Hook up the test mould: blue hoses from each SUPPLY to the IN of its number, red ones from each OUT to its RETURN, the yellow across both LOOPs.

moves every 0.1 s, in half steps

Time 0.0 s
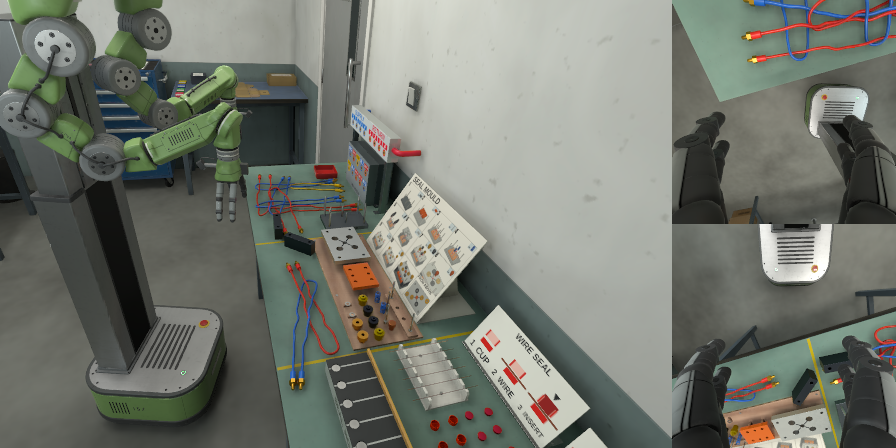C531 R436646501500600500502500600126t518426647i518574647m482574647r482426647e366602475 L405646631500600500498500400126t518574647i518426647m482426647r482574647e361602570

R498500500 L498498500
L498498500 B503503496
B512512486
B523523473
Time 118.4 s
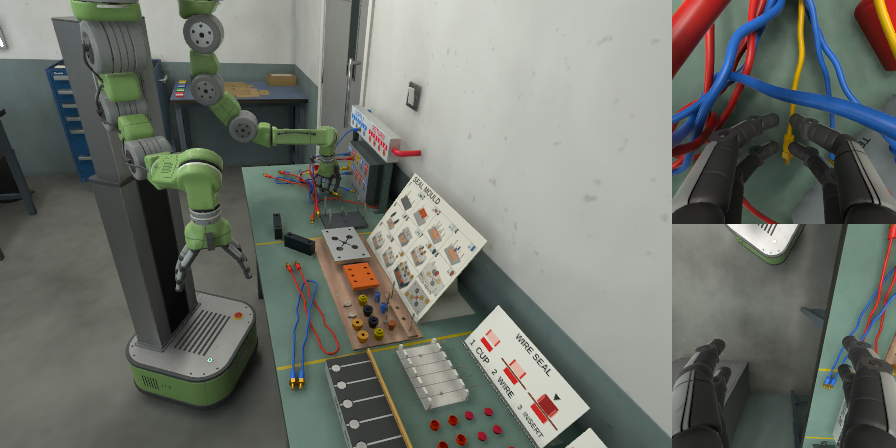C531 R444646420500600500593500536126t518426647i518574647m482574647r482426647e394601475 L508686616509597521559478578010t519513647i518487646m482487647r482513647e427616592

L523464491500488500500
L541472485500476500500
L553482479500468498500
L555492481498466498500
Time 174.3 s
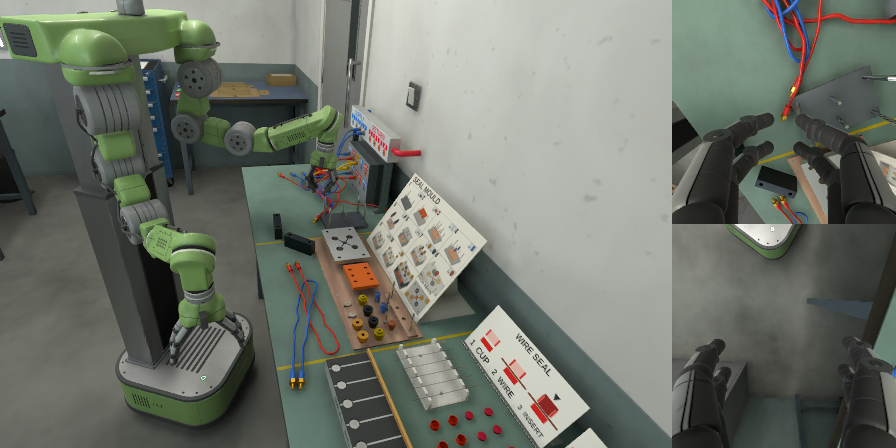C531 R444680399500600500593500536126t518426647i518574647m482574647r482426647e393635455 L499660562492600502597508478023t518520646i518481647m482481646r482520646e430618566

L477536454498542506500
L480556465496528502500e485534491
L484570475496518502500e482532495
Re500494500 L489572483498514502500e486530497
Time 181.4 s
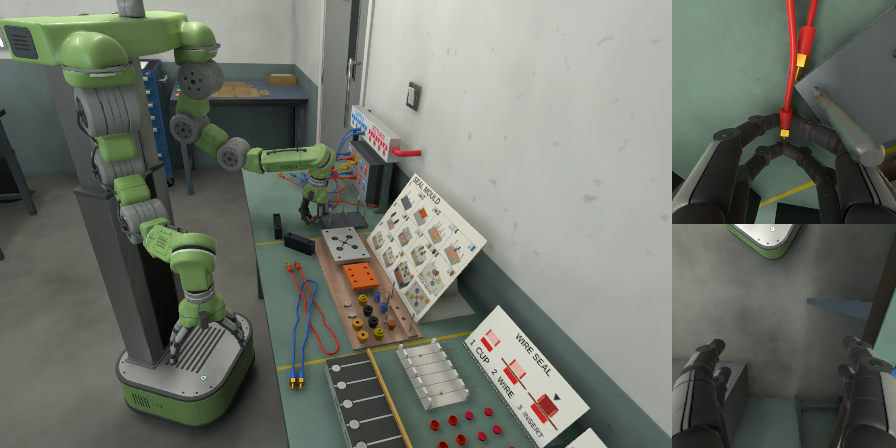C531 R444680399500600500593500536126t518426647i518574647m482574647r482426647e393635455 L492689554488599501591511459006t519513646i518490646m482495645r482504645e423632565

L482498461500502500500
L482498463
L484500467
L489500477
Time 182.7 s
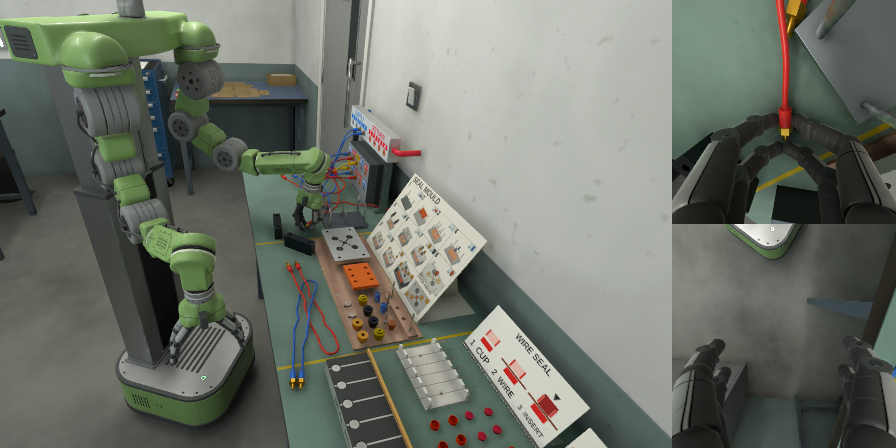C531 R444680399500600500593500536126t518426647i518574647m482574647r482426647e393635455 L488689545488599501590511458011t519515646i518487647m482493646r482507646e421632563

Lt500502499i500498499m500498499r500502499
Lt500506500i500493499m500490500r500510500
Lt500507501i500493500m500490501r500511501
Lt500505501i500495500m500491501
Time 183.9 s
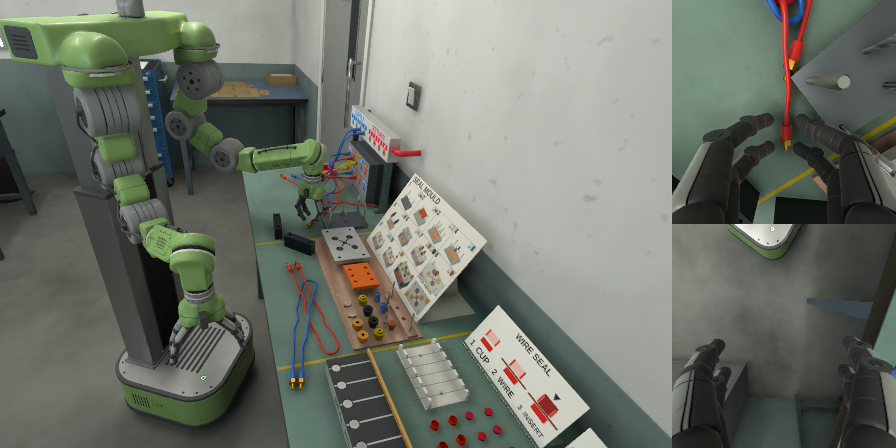C531 R444680399500600500593500536126t518426647i518574647m482574647r482426647e393635455 L493683554500600507591502459023t518519647i518481647m482481647r482519646e418633565

hold
hold
hold
hold
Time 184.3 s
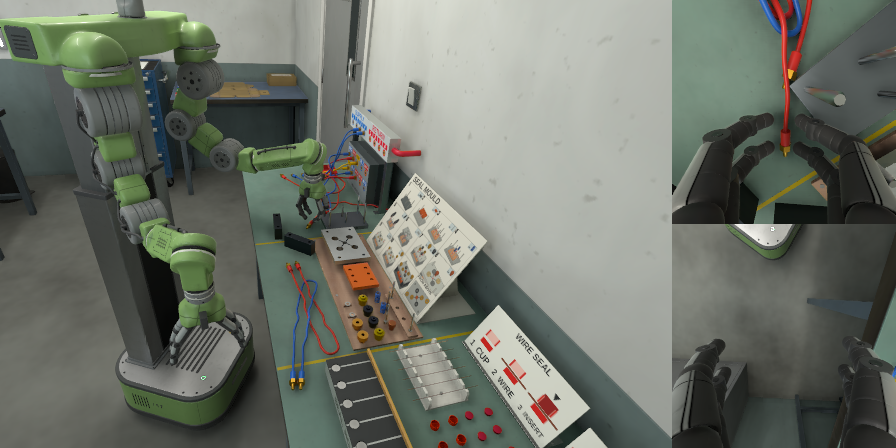C531 R444680399500600500593500536126t518426647i518574647m482574647r482426647e393635455 L493683555502600508591502459022t518519647i518481647m482481647r482519646e418633565

L498510498504498496500t500498500i500502500m500501500r500499500
L500524496508496493500t500496499i500506499m500505499r500496499
L500526496506496492500t500499500i500502500m500501500r500499500
L498522500
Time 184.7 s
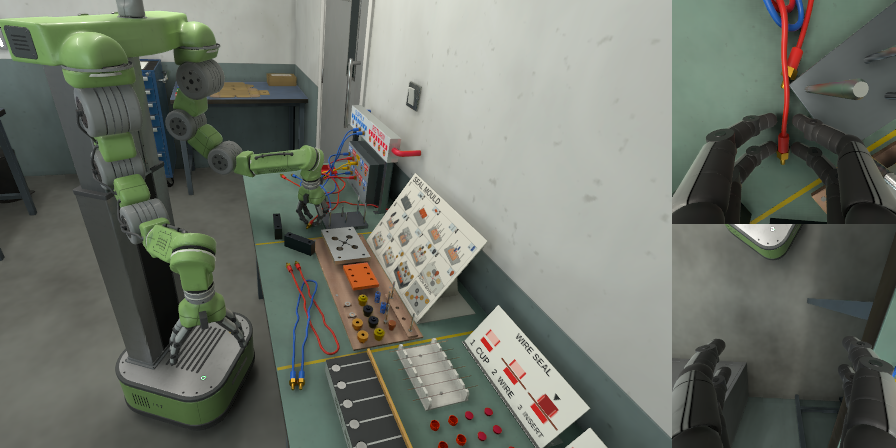C531 R444680399500600500593500536126t518426647i518574647m482574647r482426647e393635455 L494687554505599512592500461016t518516646i518484646m482484646r482517646e416636564

L498514502
hold
Li500499500
hold
Lt500497500i500503500m500501501r500499501
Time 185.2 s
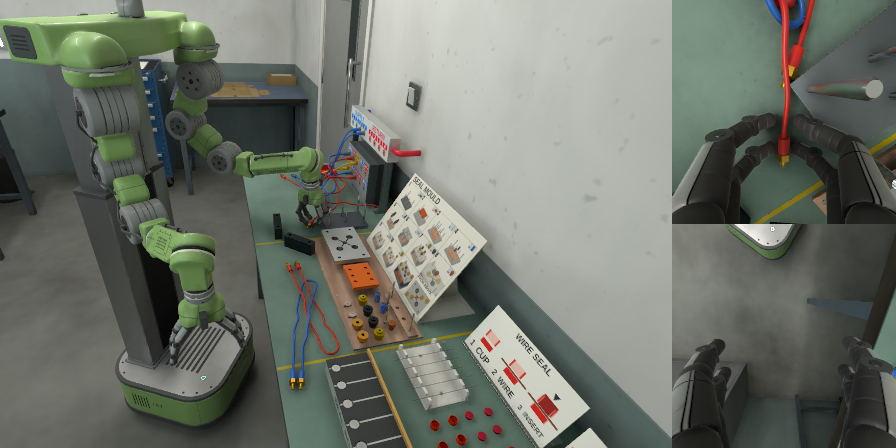C531 R444680399500600500593500536126t518426647i518574647m482574647r482426647e393635455 L494689554506599512592499461019t518518647i518483647m482483646r482517646e416636565

Lt500495500i500505500m500504501r500496501
Lt500495500
Lt500495500i500505500m500505500r500495500
Lt500495500i500505500m500506500r500494500
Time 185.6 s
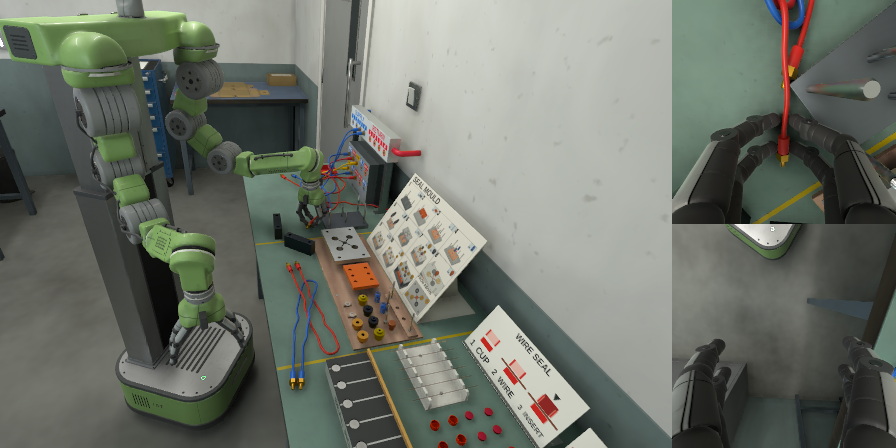C531 R443680399500600500593500536126t518426647i518574647m482574647r482426647e393635454 L494688554506599512592499461009t518512647i518487647m482485647r482514647e416636565

Lt500495500i500505500m500506500r500494500
Lt500495500i500505500m500501500r500499500
Lt500494499i500506499
Lt500493499i500507499
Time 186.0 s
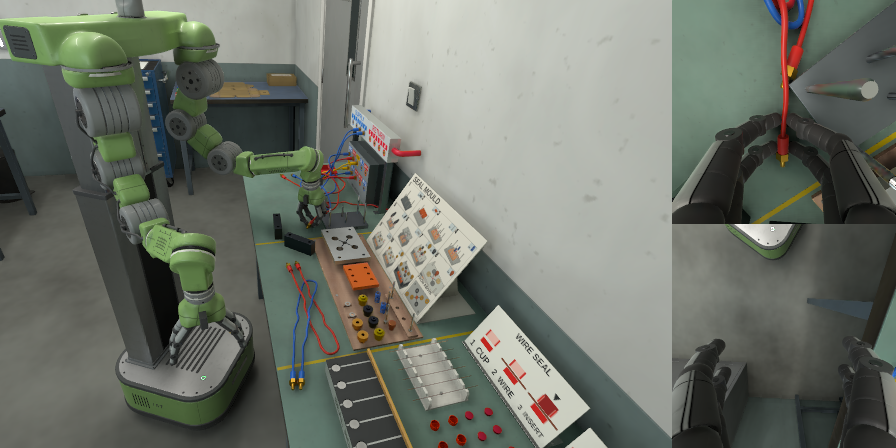C531 R444680399500600500593500536126t518426647i518574647m482574647r482426647e393635454 L494688554506599512592499461004t518509648i518490648m482486647r482513647e416636565

Lt500497498i500504498m500503499r500497499
Lt500487493i500519491m500518493r500482492
Lt500476486i500533480m500532483r500468482
L498502502t500469481i500541471m500540475r500460474
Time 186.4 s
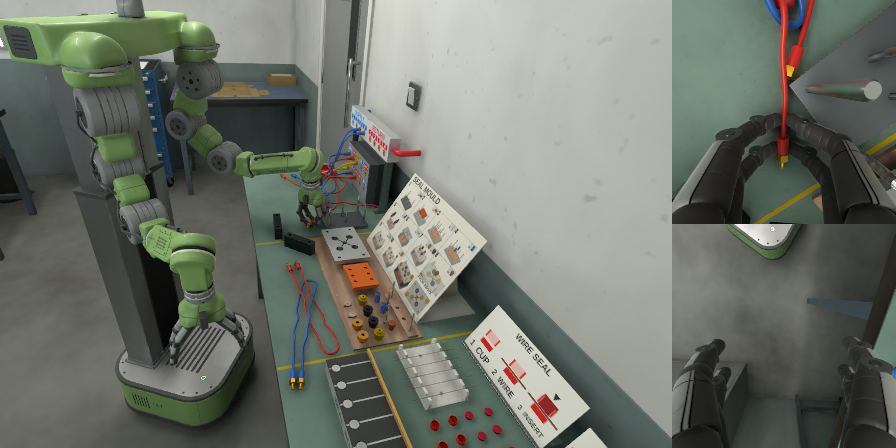C531 R444680399500600500593500536126t518426647i518574647m482574647r482426647e393635454 L494688554506599512592499461003t518509647i518490647m482488646r482511646e416636565

L498488500i500541472
L498474500r500462475
L498468500m500538476
L498472502t500476486i500534479m500531483r500469482
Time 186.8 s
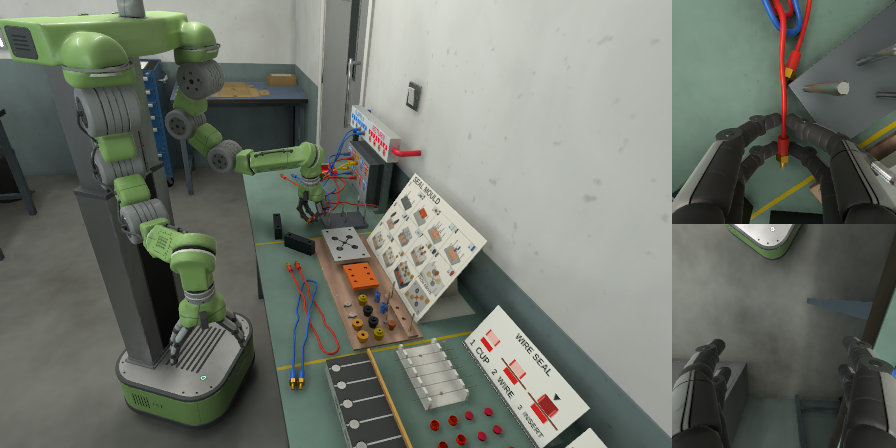C531 R444680399500600500593500536126t518426647i518574647m482574647r482426647e393635455 L494684554506599512592499461002t518508647i518490647m482488646r482511646e416635564

L498482502t500482491i500526487m500522490r500477489
Lt500484493i500522490m500519492r500481492
Li500522489r500480491
hold
hold
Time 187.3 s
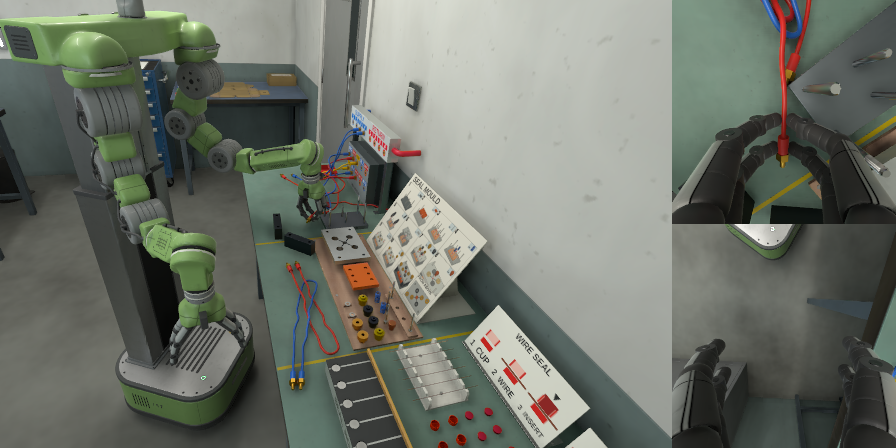C531 R444680399500600500593500536126t518426647i518574647m482574647r482426647e393635455 L494682554506599512592499461003t518509648i518490647m482488647r482511647e416634564

L500480502500498500500
L500460502498496500500
L502438502498494500500
L504424504500490502500
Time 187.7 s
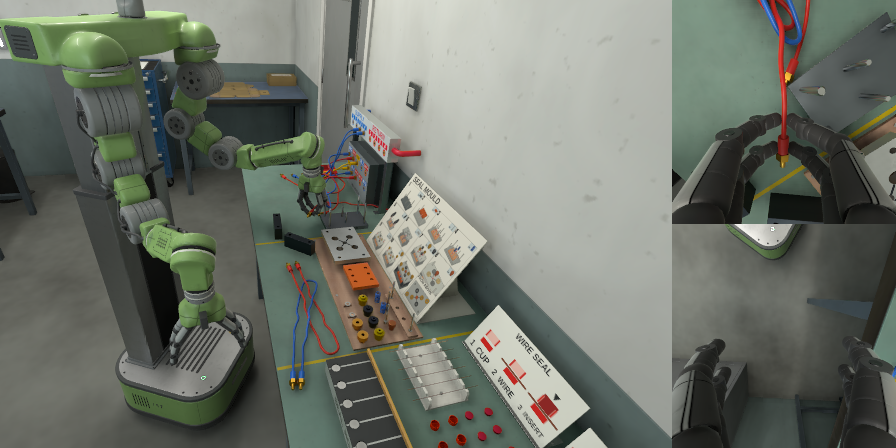C531 R444680399500600500593500536126t518426647i518574647m482574647r482426647e393635455 L494674554506599512593499463003t518509648i518490647m482488647r482511647e417630564

L507428512498486502500
L515440521496480502500
L526456530494468502500t500481490i500526486m500523488r500476488
L536470538494458502500t500478488i500530483m500527486r500472485
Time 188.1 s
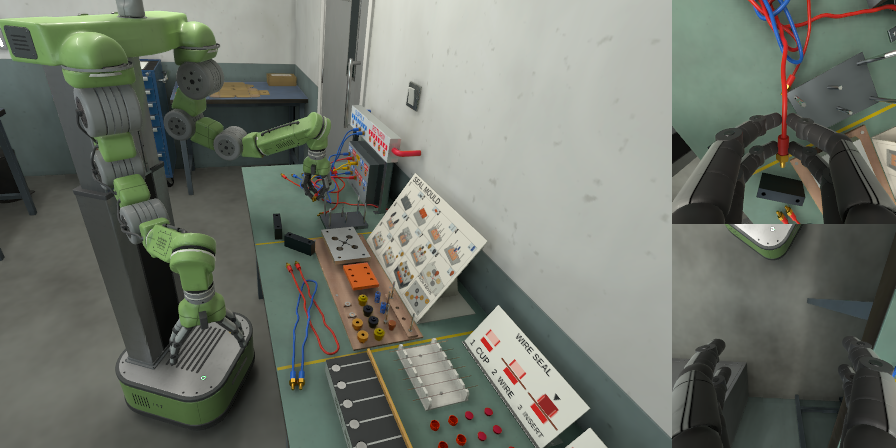C531 R444680399500600500593500536126t518426647i518574647m482574647r482426647e393635455 L498661558503600509598499479003t518509648i518490647m482488646r482511647e423621565

L525480546494454502500t500476486i500533480m500531483r500469482e529480512
L511488551492454499500t500474484i500536477m500534480r500466479e515494515
L507494549494454498500t500471482i500539473m500537477r500463476e509498515
L511494545498454498500e515496513
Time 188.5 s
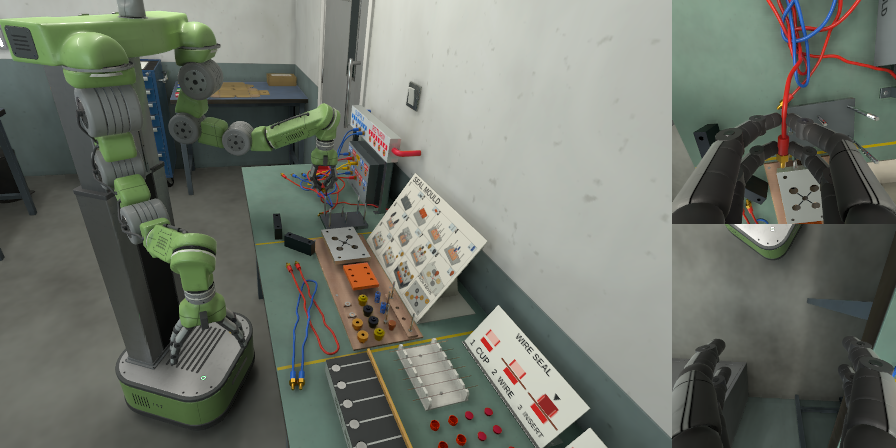C531 R444680399500600500593500536126t518426647i518574647m482574647r482426647e393635455 L502658569500600504599499515002t518508647i518490647m482488646r482511646e428618568

L514498539500454498500t500477487i500533481m500529484r500470483
L516500537500454496500t500483492i500524488m500521490r500479490
L516502539502452496500t500484492i500522489m500519491r500480491
L513502541502452496500
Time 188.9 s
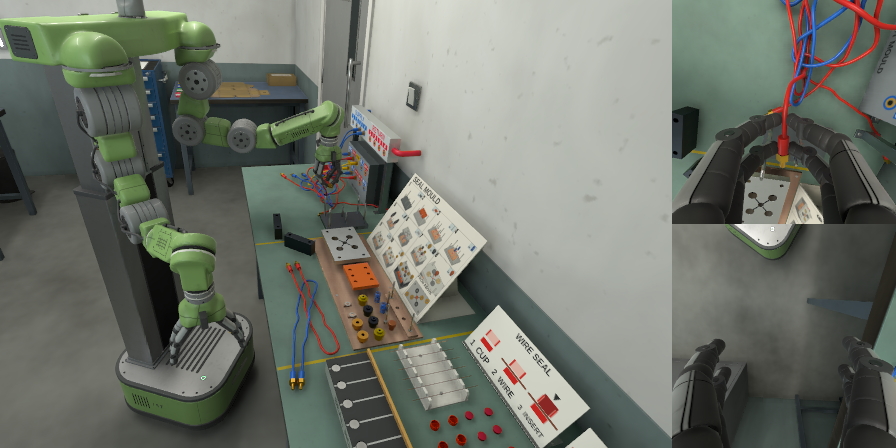C531 R444680399500600500593500536126t518426647i518574647m482574647r482426647e393635455 L506658577500600504587498549003t518509647i518490647m482488646r482511647e431617570

L514502539500454496500t500484492
L514502539500454496500
L516504539502454496500
L518506537504454496500
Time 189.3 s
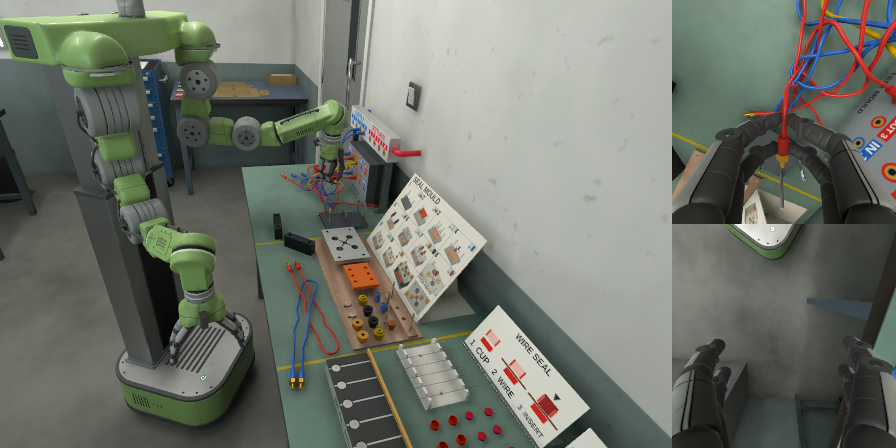C531 R444680399500600500593500536126t518426647i518574647m482574647r482426647e393635455 L509659586501600505564495577003t518509647i518490647m482488646r482511647e434615573

L520508535506454496500
L520508533506454494500
L520510533508454495500t500483491i500524488m500521490r500478489
L520510535508454497500
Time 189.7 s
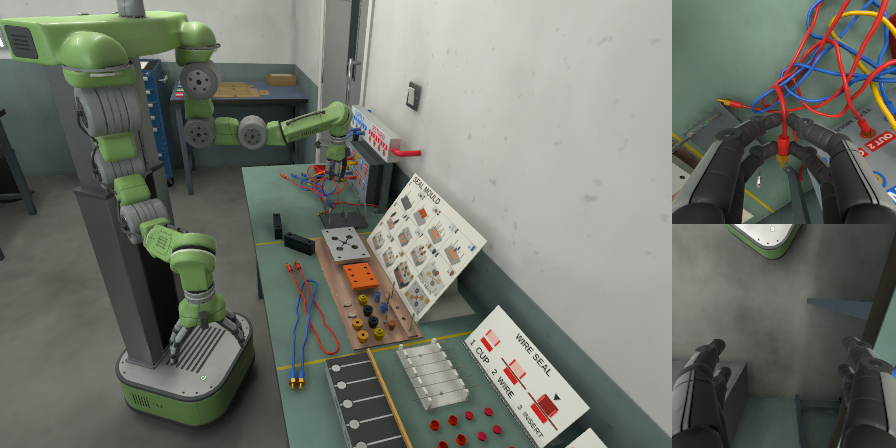C531 R444680399500600500593500536126t518426647i518574647m482574647r482426647e393635455 L514661593501599510533490594003t518509647i518490647m482488646r482511647e439615575

L522512533508454497500t500481491i500526487m500523489r500476488
L522512533508454497500t500479489i500530484m500527486r500472485
L522512531508454497500t500476487i500533480m500530483r500469482
L520514529508456497500t500474485i500536477m500534480r500466479
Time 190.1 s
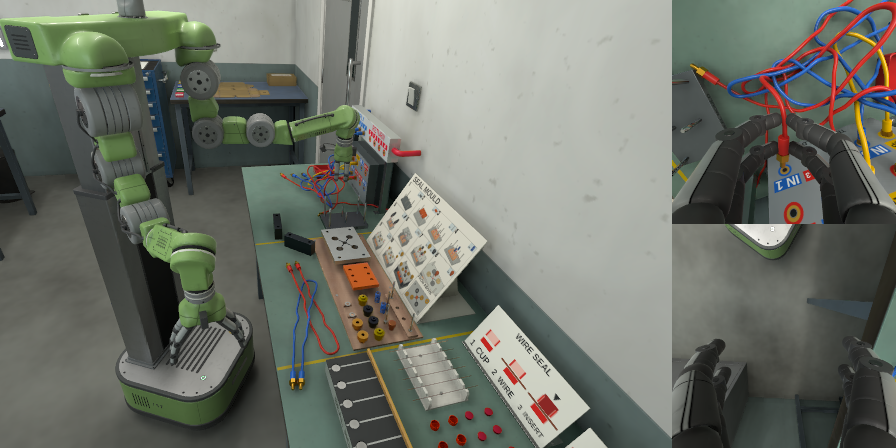C531 R444680399500600500593500536126t518426647i518574647m482574647r482426647e393635455 L519664601498599516498484599002t518509647i518490647m482488646r482511647e445613577

L518522533506464496500t500471483i500539474m500536477r500463476
L518530535502474496500t500470482i500541472m500537476r500461474
L514530531502482496500m500537476
L509526523502488498500
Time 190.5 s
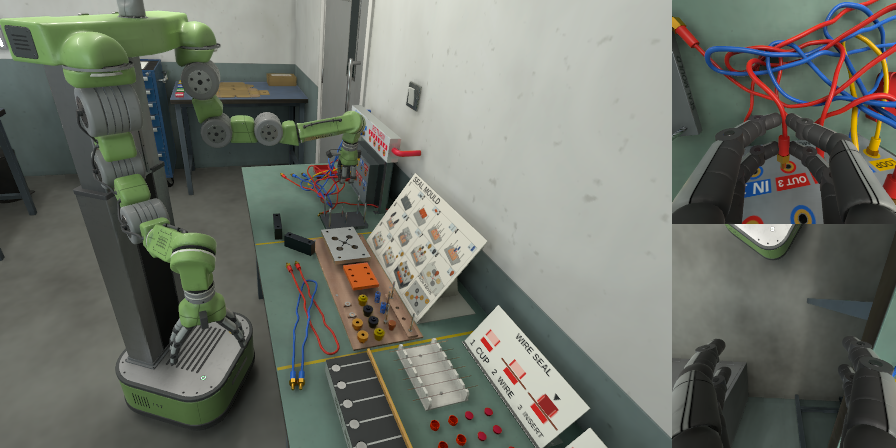C531 R444680399500600500593500536126t518426647i518574647m482574647r482426647e393635455 L524670608496598518475481595002t518508647i518490647m482489646r482511647e451613580

L503514510500494498500
hold
Lt500476486i500534479m500530483r500468481
Lt500482491i500526487m500522490r500476488
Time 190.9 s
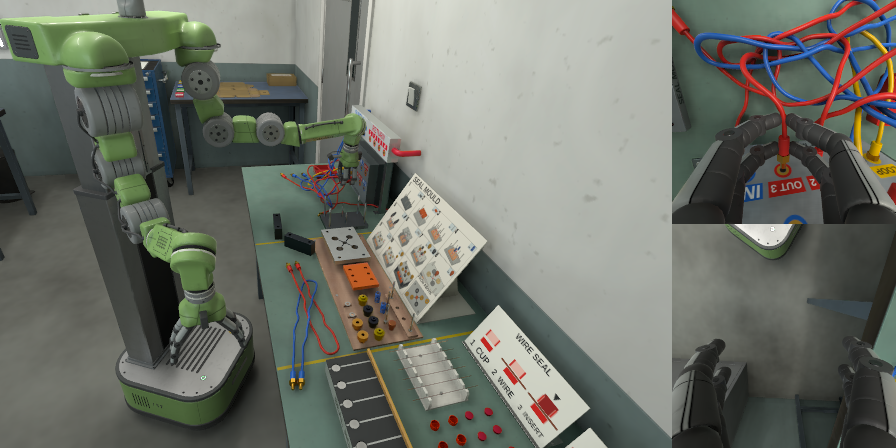C531 R444680399500600500593500536126t518426647i518574647m482574647r482426647e393635455 L524672610496598518473481594002t518508647i518490647m482489646r482511647e452613580

Lt500485492i500522489m500518492r500480490
hold
hold
Lr500479490
Lt500484493
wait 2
L508508505
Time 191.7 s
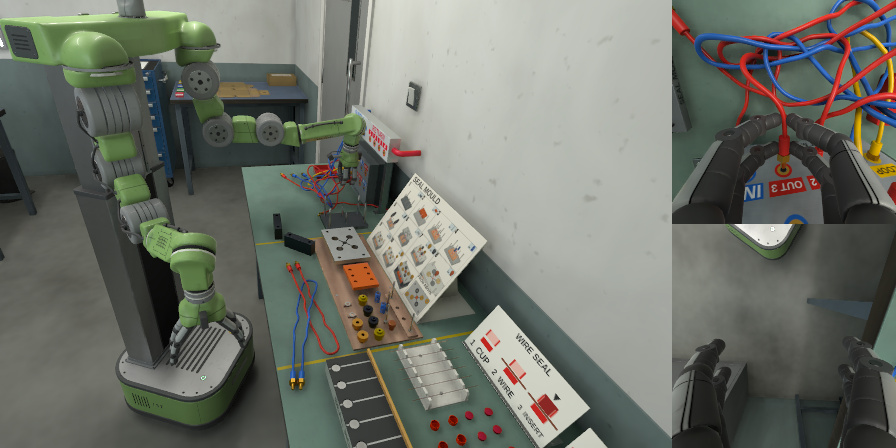C531 R444680399500600500593500536126t518426647i518574647m482574647r482426647e393635455 L524672609496598518473481594003t518509647i518490647m482489646r482512647e452613580

L517518509500498500500
L521516509t500483492i500524488m500520491r500477489
L520510507t500480490i500528485m500524488r500473486
L518498507t500477488i500532482m500528485r500470483
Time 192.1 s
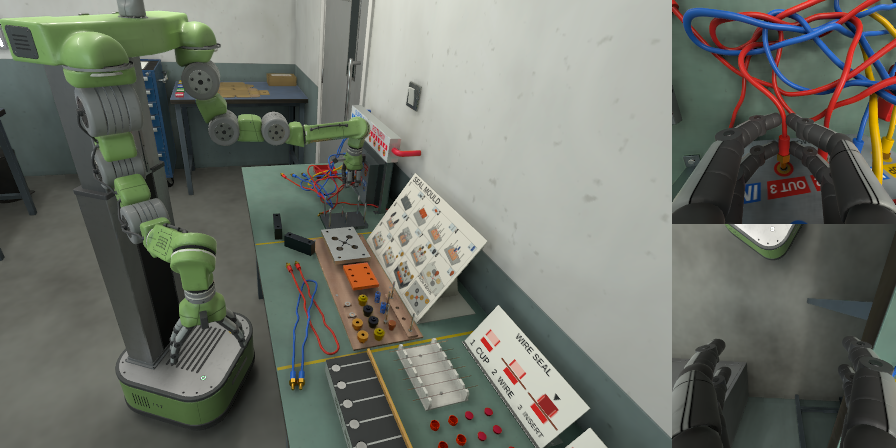C531 R444680399500600500593500536126t518426647i518574647m482574647r482426647e393635455 L528675611495598518472481594003t518509647i518490647m482489646r482512647e457612582

L516488505t500479489i500530484m500526487r500471485
L518488505t500478488i500532482m500527485r500470483
L520494507t500475486i500535479m500531482r500467480
L518494505t500473483i500538475m500534479r500463477
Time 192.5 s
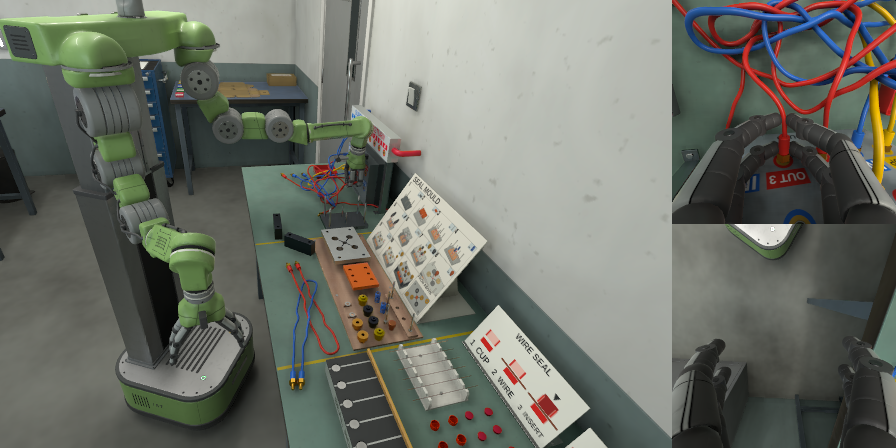C531 R443680399500600500593500536126t518426647i518574647m482574647r482426647e393635455 L532675612495598518472481594002t518508647i518490647m482489646r482512647e460610583

Lt500470482i500541472m500537476r500461474
hold
hold
hold
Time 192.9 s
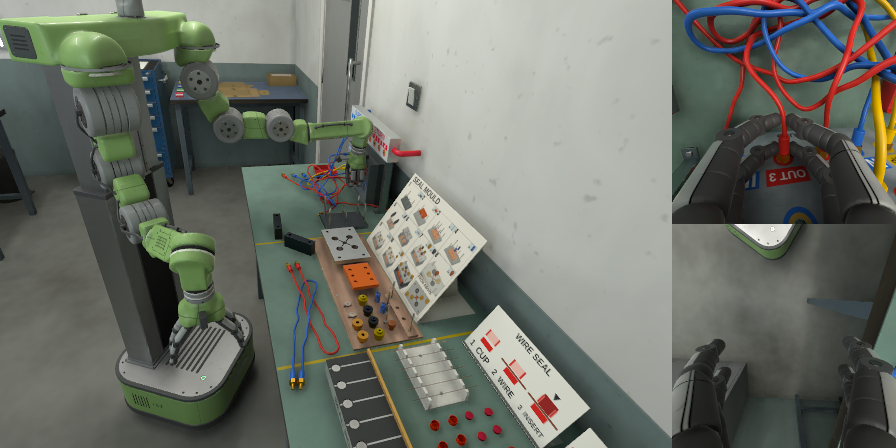C531 R443680399500600500593500536126t518426647i518574647m482574647r482426647e393635455 L532675612495598518472481594002t518508647i518490647m482489646r482511647e461610583

L500492500
L492492497
hold
hold
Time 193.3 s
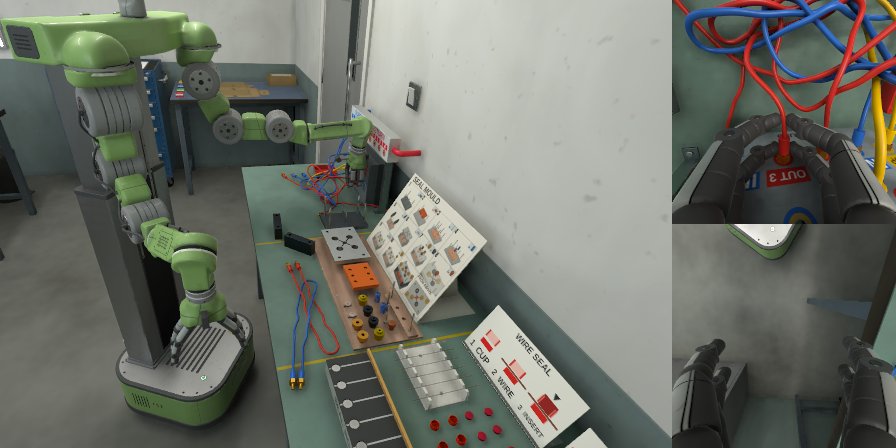C531 R444680399500600500593500536126t518426647i518574647m482574647r482426647e393635455 L532675612495598518472481594002t518508647i518490647m482489646r482511647e459610582

L494494498t500473484i500538475m500534479r500464477
Lt500472483i500540474m500535478r500462476
L494494500t500471482i500540472m500536476r500461474
L494492500t500480488i500531482m500528485r500471483
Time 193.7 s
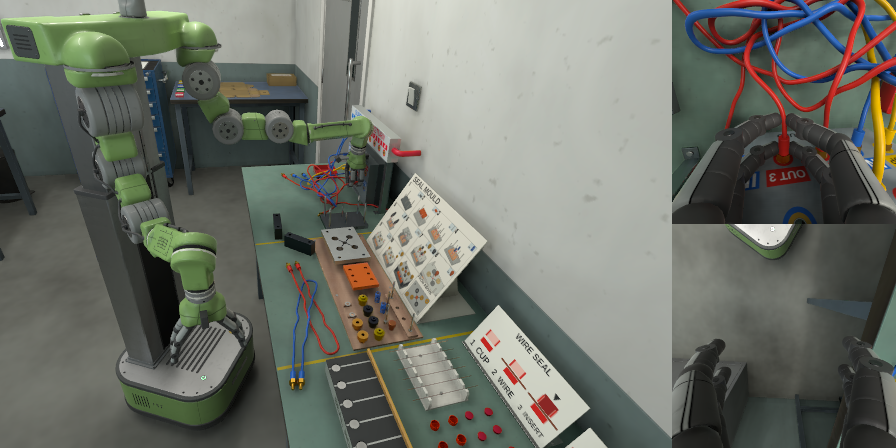C531 R444680399500600500593500536126t518426647i518574647m482574647r482426647e393635455 L532675612495598518472482594002t518508647i518490647m482489646r482511647e459610582

L494490500t500497496i500509494m500509496r500491495
Lt500509499i500493499m500494500r500506499
Lt500511500i500490500m500492501r500508500
Lt500512501i500488501m500492500r500508500
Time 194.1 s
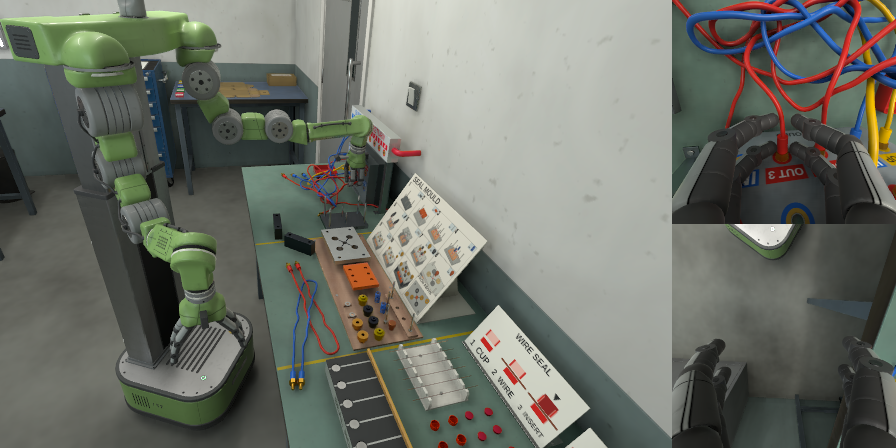C531 R444680399500600500593500536126t518426647i518574647m482574647r482426647e393635455 L531674612496598518472481594017t518517646i518484646m482483646r482516646e459610582

Lt500505501i500493501
L498498498i500498500m500498500r500502500
L498482494500502502500
L491464489t500499500i500501500m500501500
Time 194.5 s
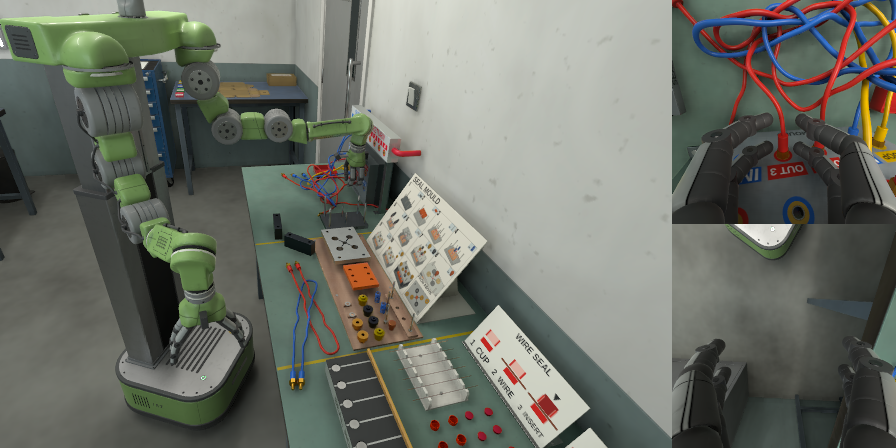C531 R444680399500600500593500536126t518426647i518574647m482574647r482426647e393635455 L531671611495598518473481594024t518520647i518480647m482480647r482520646e459610582

L471456482498498500500
L447456477494494500500
L425460475490490499500
L411466476488486501500
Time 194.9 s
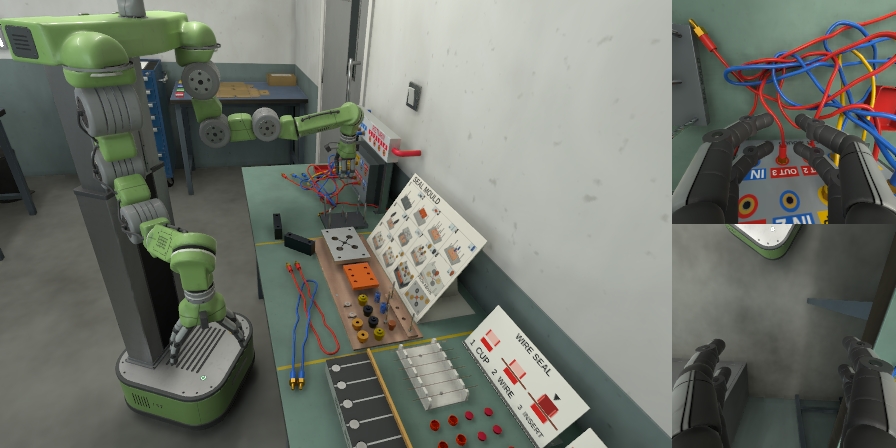C531 R444680399500600500593500536126t518426647i518574647m482574647r482426647e393635455 L519662606496599513468486594023t518519647i518481647m482480646r482520646e449609580

L413476484488480501500
L424484497490472499500e444504498
L433488510490462499500e456512503
Re502500498 L441492518488456499500e461512508
